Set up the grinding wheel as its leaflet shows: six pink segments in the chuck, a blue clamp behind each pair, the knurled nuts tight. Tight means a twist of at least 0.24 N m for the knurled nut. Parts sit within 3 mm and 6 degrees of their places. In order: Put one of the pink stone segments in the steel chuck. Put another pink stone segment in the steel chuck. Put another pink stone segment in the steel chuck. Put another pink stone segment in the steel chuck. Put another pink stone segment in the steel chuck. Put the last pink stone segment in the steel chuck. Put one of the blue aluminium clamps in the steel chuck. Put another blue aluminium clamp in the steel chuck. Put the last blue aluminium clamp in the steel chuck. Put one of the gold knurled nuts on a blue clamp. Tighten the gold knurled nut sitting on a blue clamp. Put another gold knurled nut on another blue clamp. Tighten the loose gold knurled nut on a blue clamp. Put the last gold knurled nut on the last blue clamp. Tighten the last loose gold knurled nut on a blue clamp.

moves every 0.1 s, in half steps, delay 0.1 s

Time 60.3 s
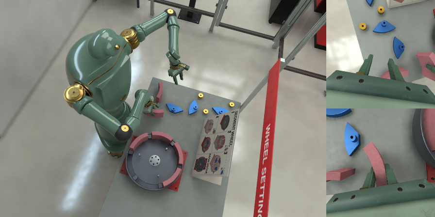C563 R507842412535593493479500402027e465771350 L547821461528593474431500427044e526758547

R490398476502508501500
R483412455502516501500
R474428434501524503500
R467452417501530503500
R463472408501534503500
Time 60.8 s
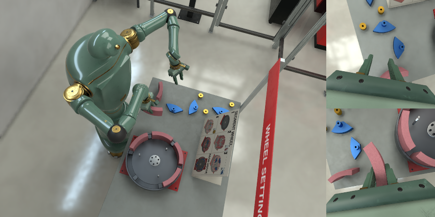C563 R503818402532594490468501405027e458756341 L547821461528593474431500427044e526758547

R462486402501536503500
R462494402501536503500
R461496404501536503500
R462496402499536502500
R462496402499536502500
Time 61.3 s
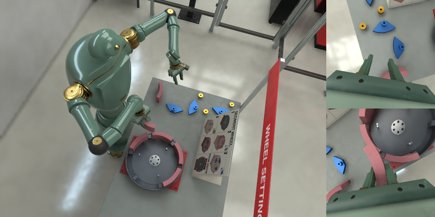C563 R492815376525595482439501421027e439754326 L547821461528593474431500427044e526758547

R462494402497536501500
R460494401497536501500
R462496402496536500500
R462496402496536498500e427496488
R461500407496534498500
